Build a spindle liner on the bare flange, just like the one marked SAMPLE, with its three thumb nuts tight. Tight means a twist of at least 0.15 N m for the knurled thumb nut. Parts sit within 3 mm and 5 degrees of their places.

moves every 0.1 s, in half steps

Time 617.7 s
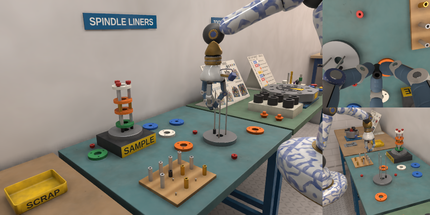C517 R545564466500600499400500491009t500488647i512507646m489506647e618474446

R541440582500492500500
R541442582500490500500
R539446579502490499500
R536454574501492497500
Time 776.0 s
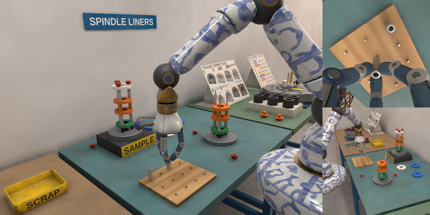C517 R502590418499600500529500596010t500487646i511507646m490506646e571484425

R559440577
R561442580
R559444581499502498500
R559444581
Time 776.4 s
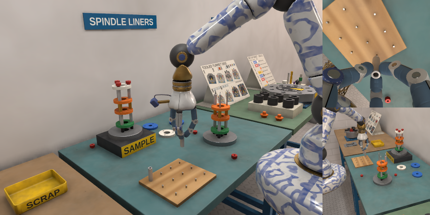C517 R515578434499600500529500596010t500487646i511507646m490506646e586476425

R559444581
R561444580
R559444581
R559442581
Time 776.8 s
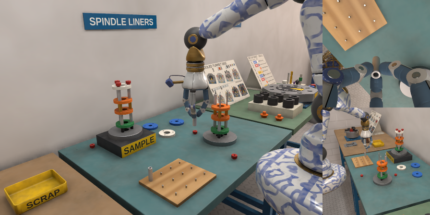C517 R527567451499600500530500595010t500487646i511507646m490506646e597472422

R559442581
R559444581
R559446581499502498500i495496497
R559444581
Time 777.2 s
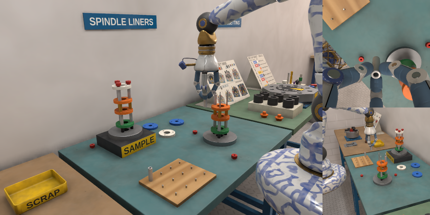C517 R539555468499600500530501595010t500487646i511506646m490506646e602471420

R561446580
R560448579
R555454574502502499500
R549462568m504496497e511506526
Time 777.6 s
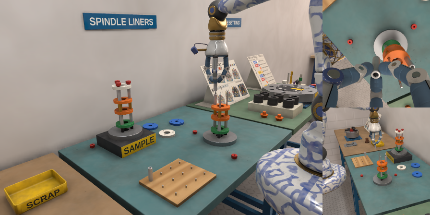C517 R552544484499600499531501595010t500487646i511506646m490506646e604471423

R538476554
R528490539
R514506520
R504516507
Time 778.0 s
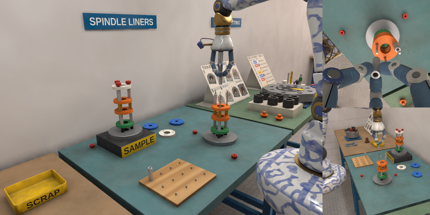C517 R558541493499600500531501595010t500487646i511506646m489506646e606472427

R501514502
hold
hold
hold
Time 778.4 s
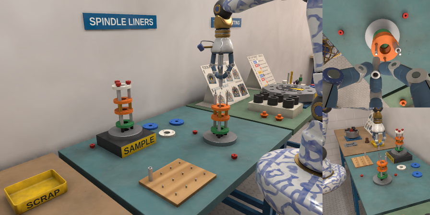C517 R558543493500600500531500595010t500486646i511506646m489506646e606472428

R501506502497500502500
R502514503493500504500
R502520503
R502522499
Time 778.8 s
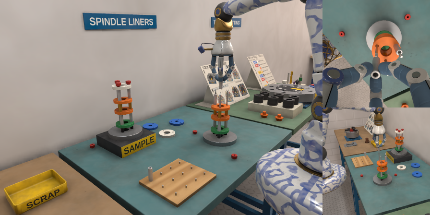C517 R558546494498600497531504595010t500486646i511506646m489506646e606473429

R501520497
R500516500
R498512501
R500514500
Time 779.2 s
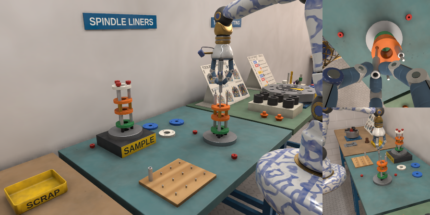C517 R558550493498600497531504595010t500486646i511506646m489506646e606473430

R502522499
R500534500
R500546500
R500554500
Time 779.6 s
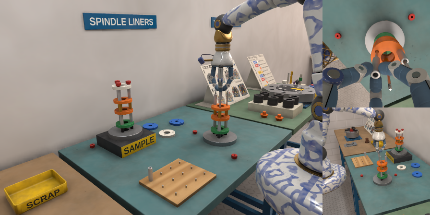C517 R558558493498600497531504595010t500486646i511506646m489506646e605474431

R500548500501500502500
R500536500
R500526500
R500518500t500505498i495498498m504497499
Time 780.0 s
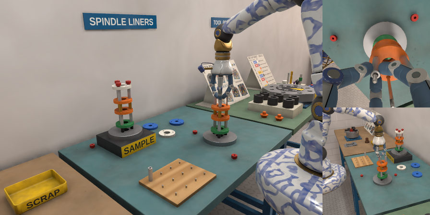C517 R558565493497600497531504595010t500486646i511506646m489506646e605475433

hold
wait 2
R500500500
Rt500504498i496497498m504497498
Rt500501499i499499499m501499499
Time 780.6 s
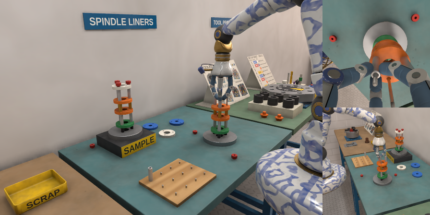C517 R558566493497600497531504595010t500487646i511507646m489506647e605475433

R500500500t500499500i501500500m499500500
Rt500499500i501501500m499501500
Rt500498500i502501500m498501500
R500500500t500497500i502502500m498501500
Rt500494500i505503500m494504500
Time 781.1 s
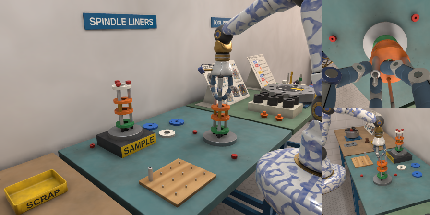C517 R558566493497600497531504595016t500483646i513508647m487507647e605475433

Rt500496500
hold
R500498500t500499500i502501500
R500488500t500499500
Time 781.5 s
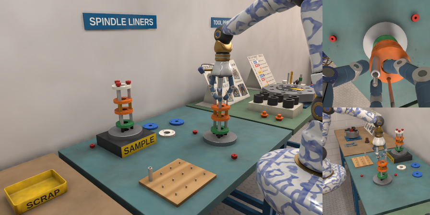C517 R558566493497600497531504595025t500480646i517510647m482510647e605475433

R500474500i501500500m500500499
R499464498
R494462494500498500500
R482462481500494500500
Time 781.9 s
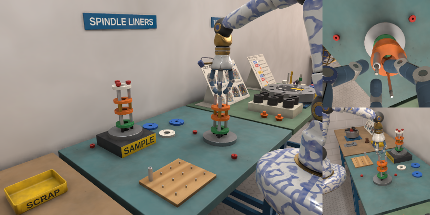C517 R557558493497600497530503595026t500479646i518510647m482510646e605474431

R464464463500488500500
R445474442500480500500
R430490427500476500500
R424502422502474499500
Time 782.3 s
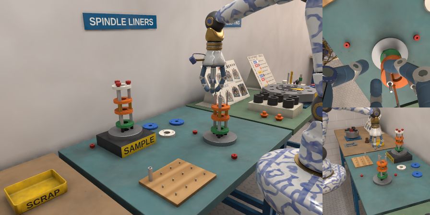C517 R545554480498600498517503599026t500479646i518510647m482510646e603472426

R423512420502474499500
R422518418500474500500
R422524423500472500500
R424530422501472502500e473508513
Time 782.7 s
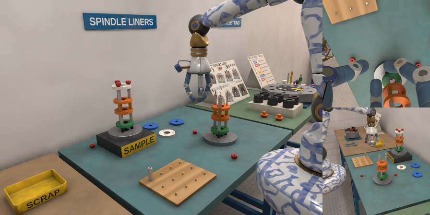C517 R529559463499600499497501600026t500479646i518510647m482510646e598473425

R424534422501472502500
R428540424499474503500
R429544426498474501500
R430548427500472500500
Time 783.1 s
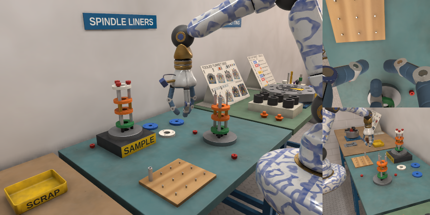C517 R514567447500600498477501597026t500479646i518510647m482510646e590476429

R431552429501472502500
R431556429501474502500
R432558431501474502500
R433562433501474502500
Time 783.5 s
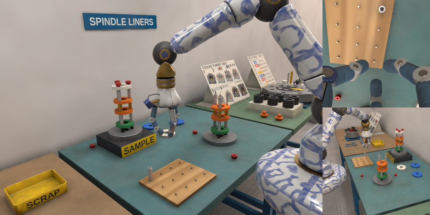C517 R499579432500600499459501591026t500479646i518510647m482510646e576483432

R437564435501474502500
R442562441501476502500e436548501
R450558450501480502500e443546501
R465552465501486502500
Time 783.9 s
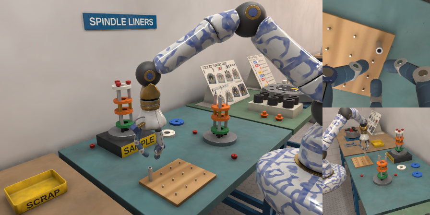C517 R488592420501600500445500583026t500479646i518510647m482510646e562493432

R478544478501490502500
R489534490
R496530498
R501528502
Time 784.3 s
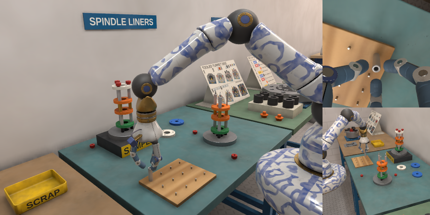C517 R486600418500600500442500582026t500479646i518510647m482510646e557498431

R501526502
R500516500
hold
hold
hold
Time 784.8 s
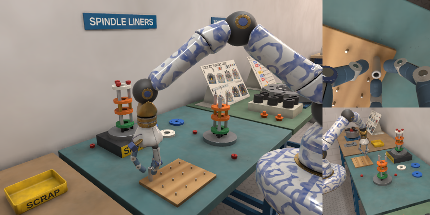C517 R486602418500600500442500582026t500479646i518510647m482510646e556499431

hold
R501500502t500502500i498499500m502499500
Rt500505500i496498500m504498500
hold
R500500500t500505500i496497500m504498500
Rt500505500i496497500m504498500
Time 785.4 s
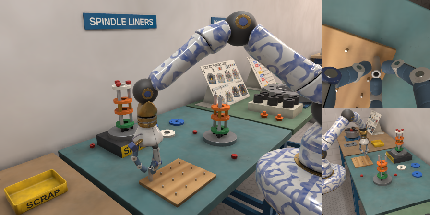C517 R486603418500600500442500582017t500484646i514508647m485508646e556499432

Rt500505500i496497500m504498500
R500500500t500505500i495498500m504498500
Rt500501500i498500500m501499500
R500498500t500503498i494497497m505497497
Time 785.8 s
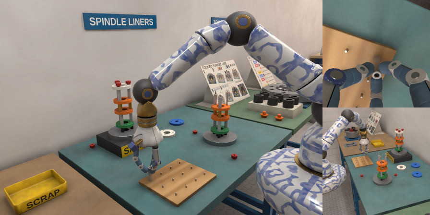C517 R486603418500600500442500582011t500488647i512507648m488507647e556499432

R500492500t500504497i494496496m506496496
R500482500
R501472502i495498497m505497497
R506466506500498500500
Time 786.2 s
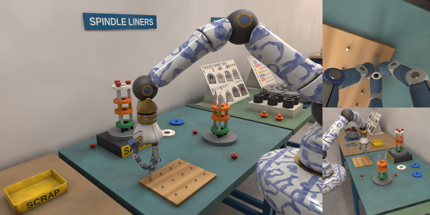C517 R486599419500600500442499582009t500488646i511506646m488507646e557498431

R519454517500492500500
R533442532500486500500t500503499
R551436551500480500500
R562438563499476498500
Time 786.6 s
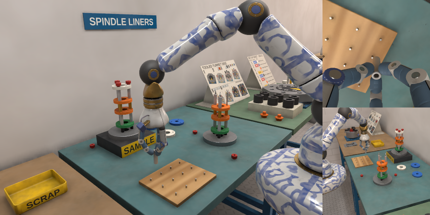C517 R492588425499600501435499576010t500488646i511506646m488507646e566490433

R568442569499472498500e576462523
R571446570499472498500e577466520
R573450573499472498500
R573452573499470498500
